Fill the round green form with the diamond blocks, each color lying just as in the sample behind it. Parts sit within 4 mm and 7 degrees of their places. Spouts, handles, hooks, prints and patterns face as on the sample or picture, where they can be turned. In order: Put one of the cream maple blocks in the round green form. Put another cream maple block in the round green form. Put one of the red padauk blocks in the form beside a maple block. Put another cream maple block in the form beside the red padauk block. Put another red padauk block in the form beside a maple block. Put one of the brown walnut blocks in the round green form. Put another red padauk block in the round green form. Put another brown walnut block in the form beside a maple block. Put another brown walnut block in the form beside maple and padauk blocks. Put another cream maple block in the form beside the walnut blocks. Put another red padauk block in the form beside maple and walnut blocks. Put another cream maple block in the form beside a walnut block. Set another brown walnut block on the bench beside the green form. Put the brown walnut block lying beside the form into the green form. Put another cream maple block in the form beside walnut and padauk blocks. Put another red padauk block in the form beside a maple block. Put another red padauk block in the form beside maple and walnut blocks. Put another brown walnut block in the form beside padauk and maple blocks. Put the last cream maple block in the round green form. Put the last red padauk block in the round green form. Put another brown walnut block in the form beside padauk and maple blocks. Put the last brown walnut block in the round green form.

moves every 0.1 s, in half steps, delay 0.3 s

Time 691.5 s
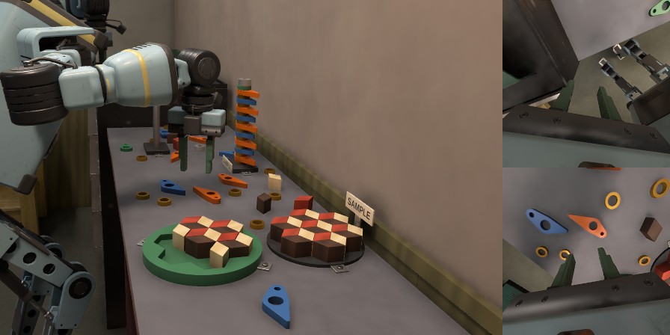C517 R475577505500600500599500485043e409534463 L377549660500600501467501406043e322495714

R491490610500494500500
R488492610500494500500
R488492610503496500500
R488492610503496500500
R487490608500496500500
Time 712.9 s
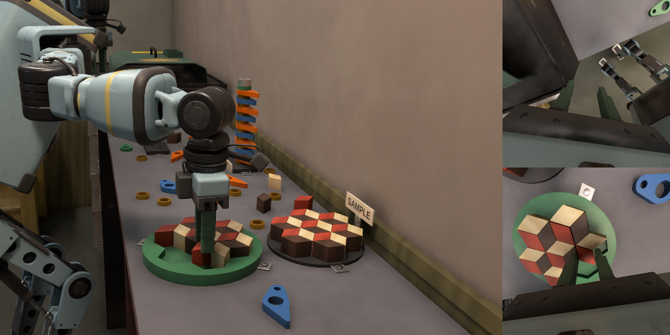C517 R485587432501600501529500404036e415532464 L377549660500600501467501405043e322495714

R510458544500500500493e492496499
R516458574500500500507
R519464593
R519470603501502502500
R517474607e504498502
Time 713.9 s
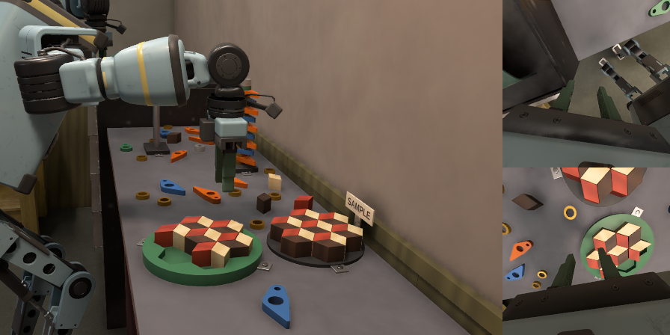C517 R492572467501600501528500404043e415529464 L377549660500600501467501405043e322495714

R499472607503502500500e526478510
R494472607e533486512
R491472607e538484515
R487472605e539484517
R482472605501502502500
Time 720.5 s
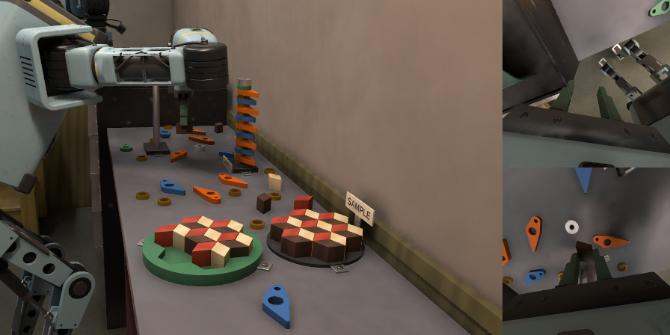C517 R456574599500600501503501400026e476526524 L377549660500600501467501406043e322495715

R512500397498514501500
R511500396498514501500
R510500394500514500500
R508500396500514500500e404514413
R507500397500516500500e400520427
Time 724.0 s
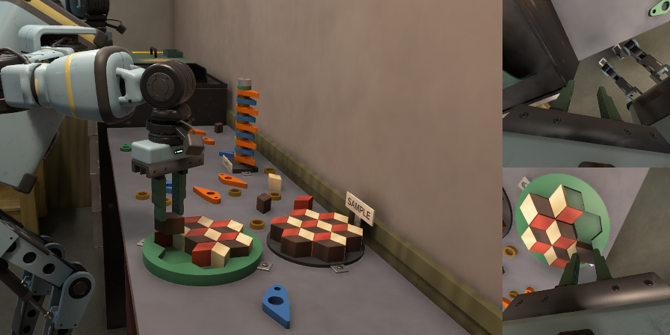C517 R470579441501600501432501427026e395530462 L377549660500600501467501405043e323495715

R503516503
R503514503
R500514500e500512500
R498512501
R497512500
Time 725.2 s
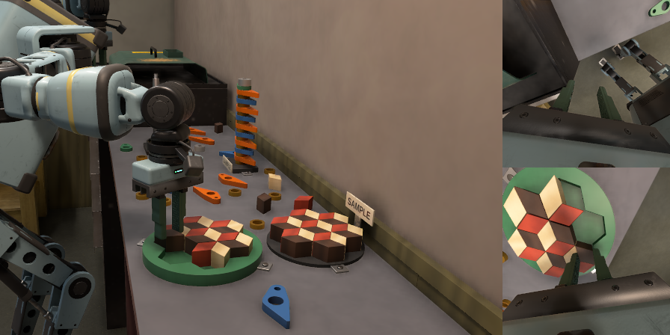C517 R470587442501600501432501427026e395533462 L377549660500600501467501406043e323495715

R500500500500500500500
R504486505
R507470512
R521470539500506500493
R538476569500512500507e521496501
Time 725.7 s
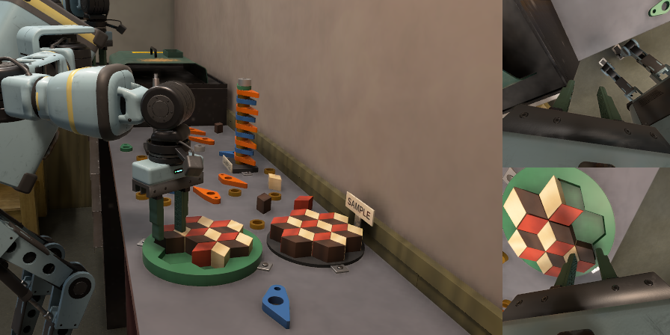C517 R470587442501600501432501427036e395533462 L377549660500600501467501405043e323495715

R548486588500518500500e532504502
R549496589500520500500e538502503
R547500590500522500500e549500504
R549500592502522499500e551498505
R549502589500522500500e553500509
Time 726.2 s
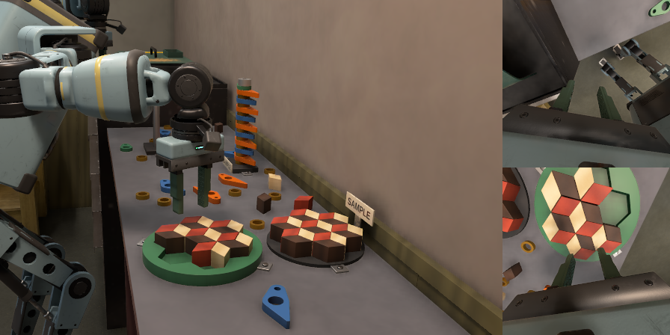C517 R477581455501600501426501433043e400531462 L377549660500600501467501405043e323495715

R549502589500522500500e558500512
R549500589500522500500e561500515
R547500590502522499500e568500520
R547500590502522499500e571500525
R549500589500522500500e572498529
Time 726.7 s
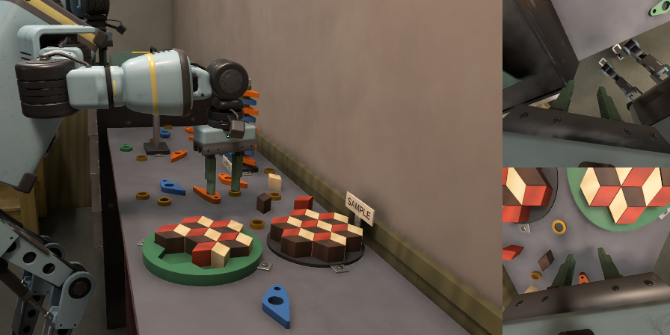C517 R492581482501600500413501451043e414531464 L377549660500600501467501406043e323495715

R549500589500522500500e573498533
R547500590502522499500
R547500590502522499500
R549502589500522500500
R546506586500522500500
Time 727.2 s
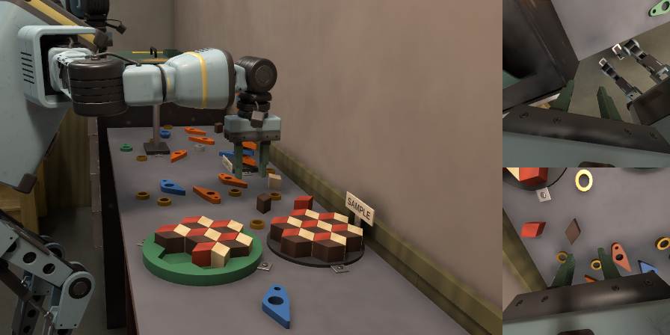C517 R504581504501600500405501469043e433531471 L377549660500600501467501405043e323495715

R542510577500522500500
R530514556502518499500
R518518532502514499500
R507512512
hold
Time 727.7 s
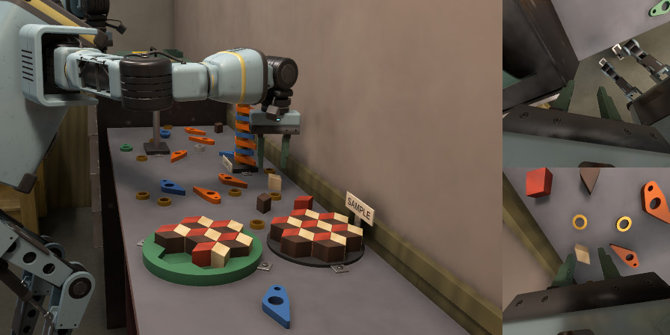C517 R517582530501600500400501491043e452530484 L377549660500600501467501405043e323495715

hold
R499510498500500500500
R499520498
R499524498
R500522500
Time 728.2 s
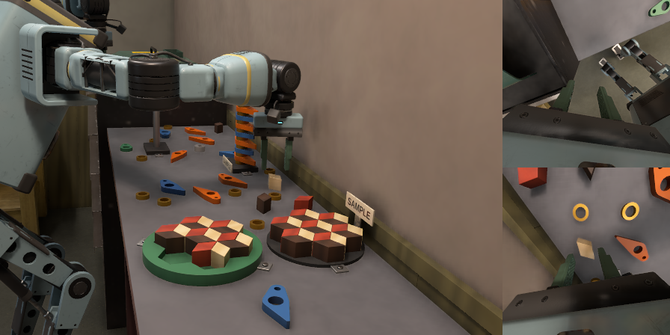C517 R519584532501600501400501496043e455531487 L377549660500600501467501406043e323495715

R500514500
R500506500
hold
hold
R500500500500500500480
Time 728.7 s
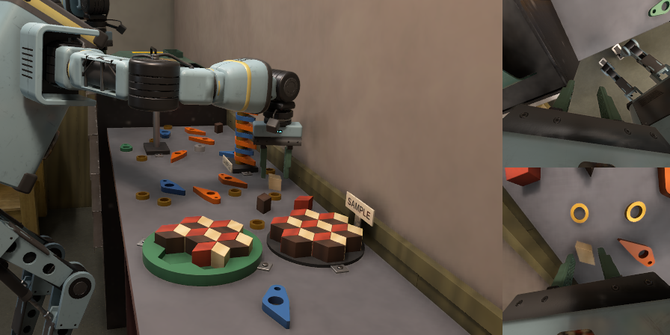C517 R519589532501600500400501496043e455531487 L377549660500600501467501405043e323495715

hold
hold
hold
hold
hold
R500490500500500500496
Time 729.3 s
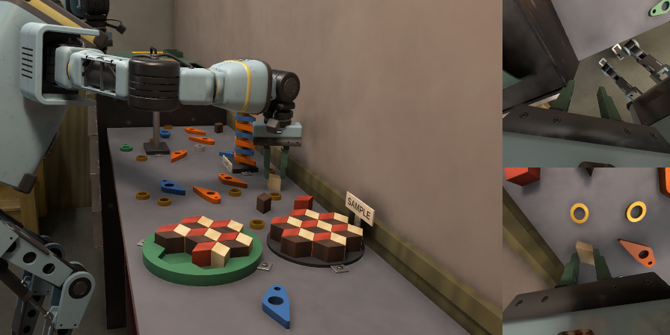C517 R519589532501600500400501496026e455531487 L377549660500600501467501405043e323495715

R500472500
R496452488500502500500
R486436467500504500500
R478440444500506500500
R468464423500506500500e452502456
R464484411500506500500e444508453
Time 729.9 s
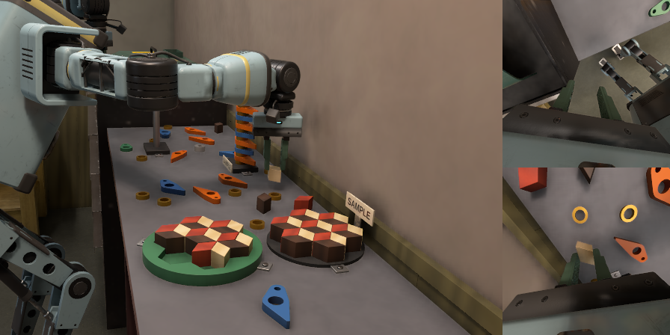C517 R518584531501600500400501496026e454530487 L377549660500600501467501405043e323495715

R462496405500506503500e438510455
R462500405500506503500
R463504406500508500500
R461502408499508498500
R460500406498506501500
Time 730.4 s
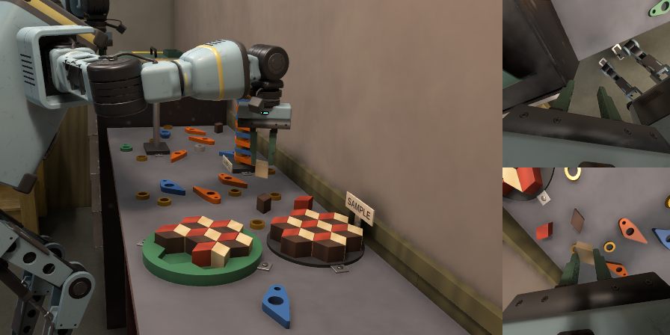C517 R509575508501600501400501502026e441531476 L377549660500600501467501406043e322495715

R462500405498506501500e443506477
R463500406500508500500e445508480
R463502406500508500500e448504483
R462502405500506500500e453502486
R462502405500506500500e456502490
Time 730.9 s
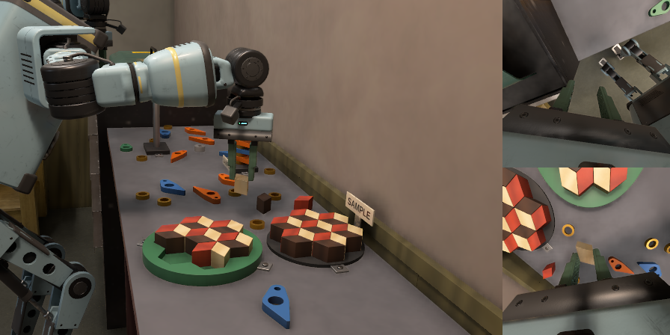C517 R499575485501600500400501508026e424531467 L377549660500600501467501405043e323495715

R463500406498508501500e465500492
R461500408498508501500e467496494
R461502408500506500500e475498494
R463502409499506498500e476500496
R467502414497506500500e483496498
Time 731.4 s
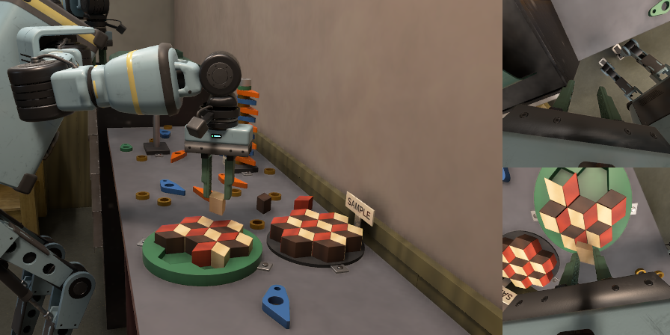C517 R488576456501600501401501516026e412532464 L377549660500600501467501406043e323495715

R472506430498506501500e490500500
R481512454500506500500
R490510475
R497504490
hold
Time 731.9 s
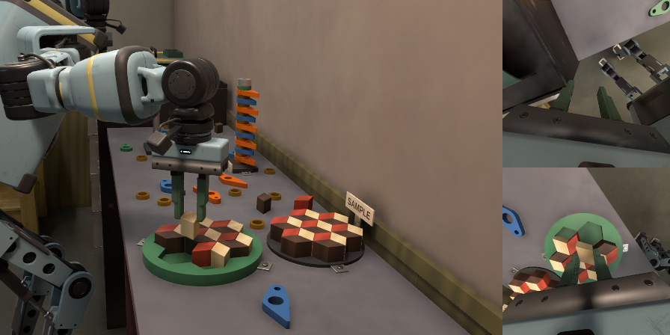C517 R478577434501600501402501521026e407532463 L377549660500600501467501406043e323495715

hold
R501508504
R502516506498502501500
R504520505
R503522503
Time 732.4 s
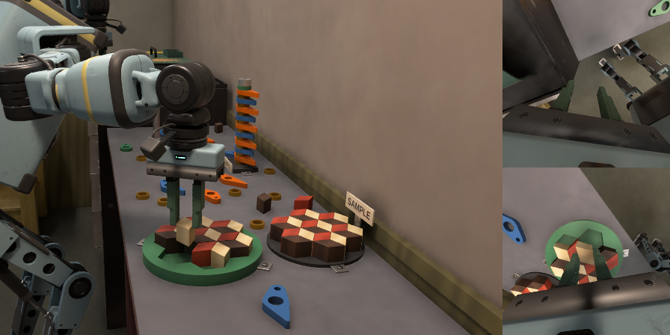C517 R478578432501600500403501522026e407532463 L377549660500600501467501405043e323495715

R501520502
R500518503
R503514503
R501512502
R500510500
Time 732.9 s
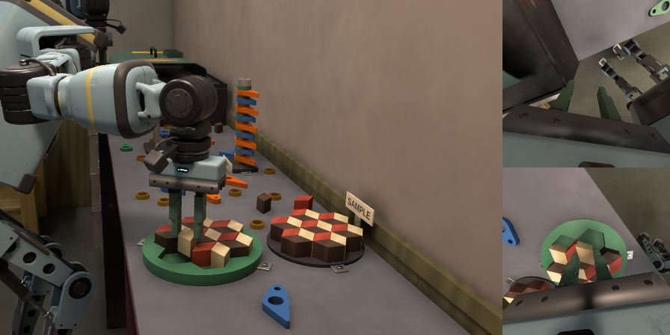C517 R478584433501600500403501523026e407533463 L377549660500600501467501406043e323495715

R502510499
R502506499
hold
hold
hold
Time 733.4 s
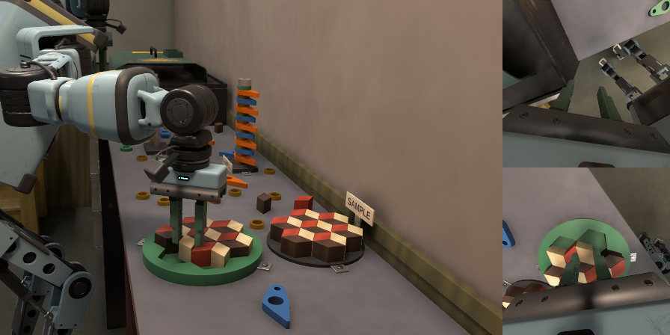C517 R478587434501600500403501523026e407534463 L377549660500600501467501406043e323495715

R500500500500500500510
hold
R501492502
R505476506
R520468525e514494501
R543472553500504500493e529498505
R561484572502506499507e542500507
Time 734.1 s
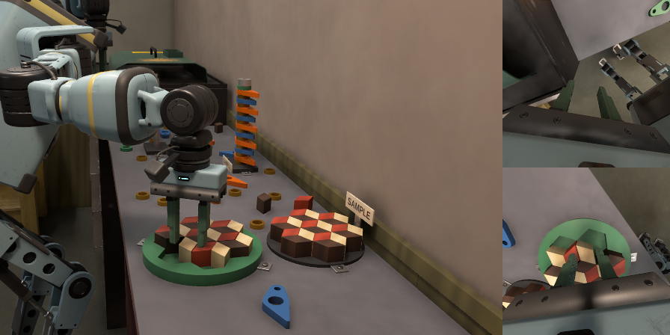C517 R479587434501600500403501523036e407534463 L377549660500600501467501406043e323495715

R568494581500506500500e550498511
R569500583500508500500e553498514
R569502583500508500500e558500518
R569500583502508499500e560498521
R569500583502508499500e566496524
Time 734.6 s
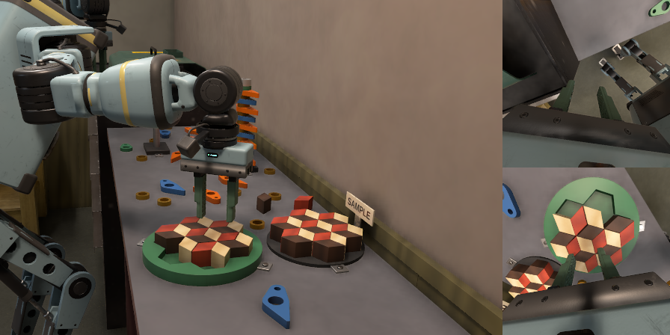C517 R491580448501600500404501526043e415533465 L377549660500600501467501405043e323496715

R569502583500508500500e568498530
R569500583500506500500
R569500583500506500500
R568500584502508499500
R564504579502508499500
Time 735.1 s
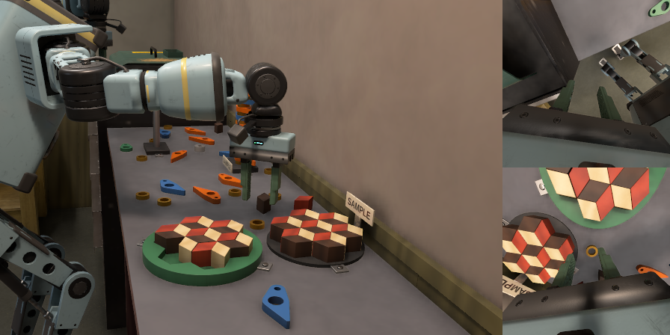C517 R510581471501600500406501534043e432532471 L377549660500600501467501406043e323495715

R561508572499508498500
R548512556499506498500
R530516535500504500500
R514514517500504500500
R505508506
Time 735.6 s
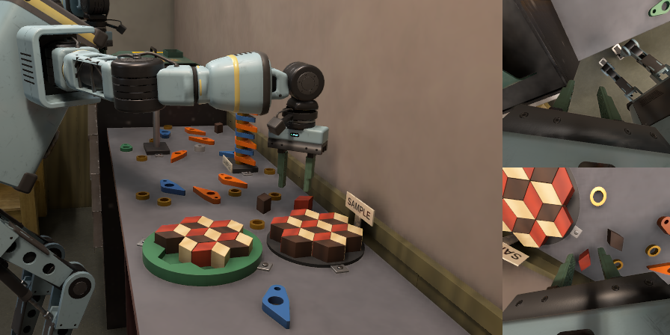C517 R528581493501600500409501541043e451530483 L377549660500600501467501406043e323495715

hold
hold
hold
R502510499
R502520499502502499500
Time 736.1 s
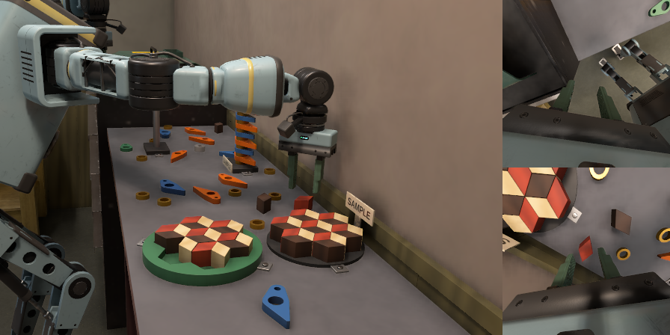C517 R532584498501600500410501543043e455530487 L377549660500600501467501406043e323495715

R500524500
R500520500
R500514500
hold
R500502500
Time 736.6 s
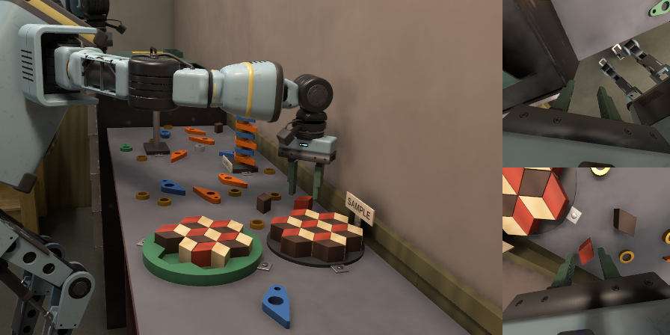C517 R532588498502600500410501544043e455531487 L377549660500600501467501405043e323495715

R500500500500500500480
hold
hold
hold
R500496500
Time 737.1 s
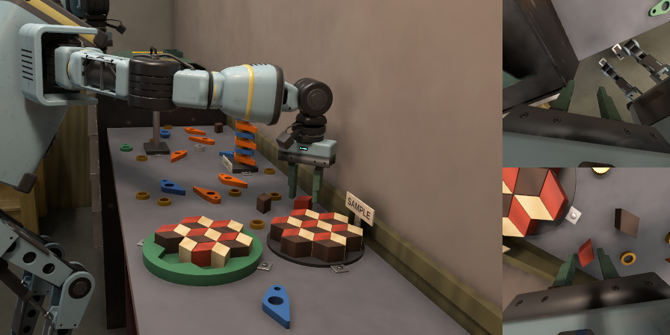C517 R533589498502600500410501544033e455531487 L377549660500600501467501405043e323495715

R500482500500500500496
R497462497
R483442483500498500500
R466434468500496500500
R447452447500494500500e455504457
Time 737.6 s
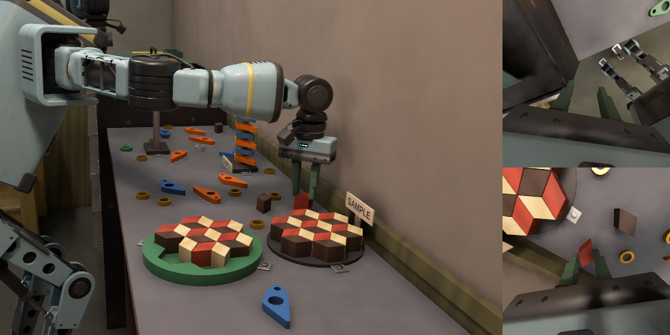C517 R533588498502600500410501544026e455531487 L377549660500600501467501405043e323495715

R435476432500492503500e439512449
R427492425500494503500e431514450
R426498424500494500500e428510453
R426502424500492500500e424512456
R426502424501492502500
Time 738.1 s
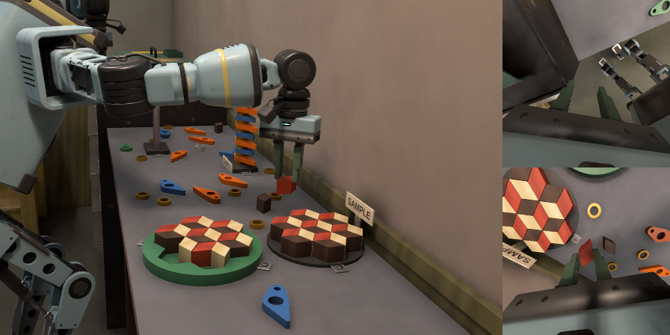C517 R520575485501600500408501539026e445531478 L377549660500600501467501406043e323496715

R427502425501492502500
R427502423500494500500
R426502424500494500500
R426500424498492501500
R428500424498492501500
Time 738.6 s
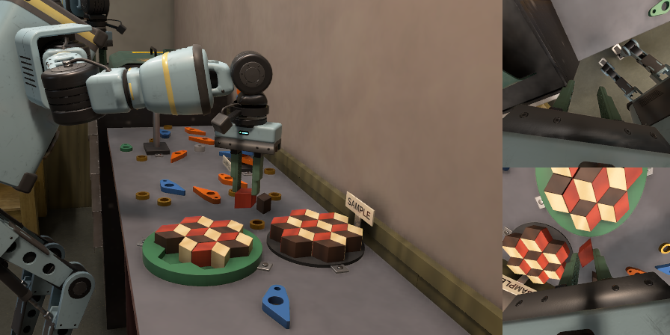C517 R499575464501600501406501533026e424533467 L377549660500600501467500405043e323495715

R430502426500494500500
R432504429500494500500
R438506437498492501500e458502496
R455508454498494501500
R473510473500496500500
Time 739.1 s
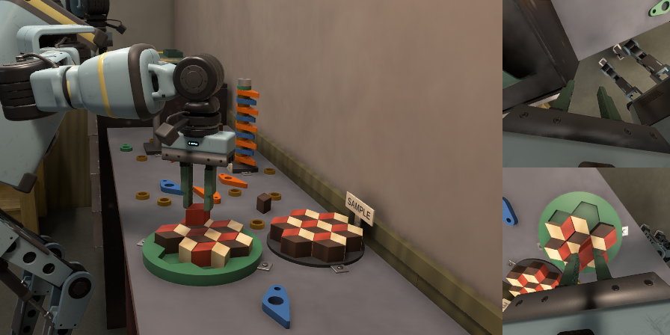C517 R479576443501600501404501527026e406532463 L377549660500600501467501405043e323495715

R488508489
hold
hold
hold
R503506500
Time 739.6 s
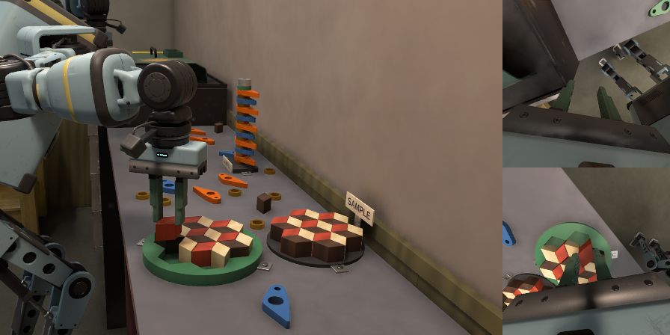C517 R470578434501600500403501522026e399532462 L377549660500600501467501405043e322495715

R503512500
R503518500
R503522500
R504522502
R505518503
R504514502
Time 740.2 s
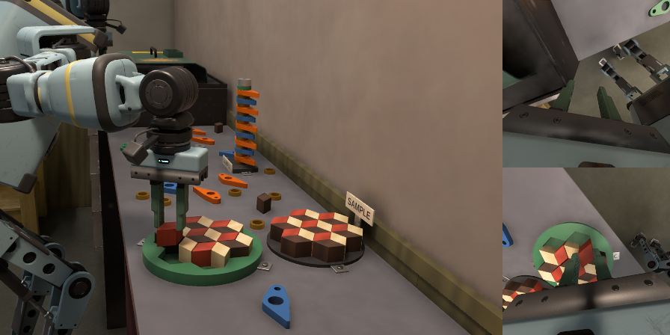C517 R471581434501600500403501522026e399533462 L377549660500600501467501406043e323495715

R501512502
R498512501
R497512500
hold
R500502500
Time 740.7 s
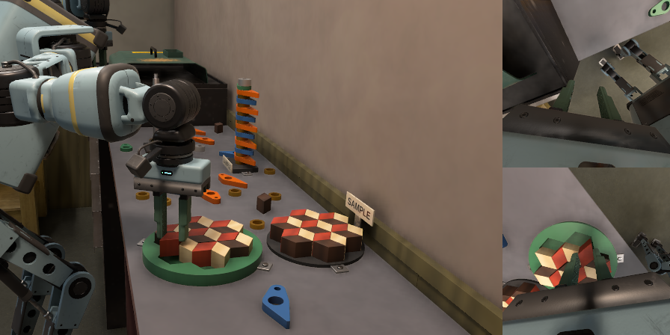C517 R472586435501600500403501522026e399535462 L377549660500600501467501406043e323495715

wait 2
R500500500500500500510
hold
R503490503e503504500
R505474506
R516468523500502500500
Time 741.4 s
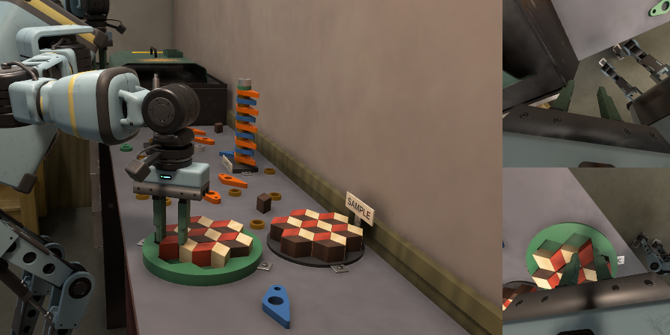C517 R472587435501600500403501523032e399535462 L377549660500600501467501405043e323495715

R531474552500506500493
R545484572500508500507e530500502
R550494578500510500500e534504504
R550500578500512500500e542502504
R549502576501512502500e543498506
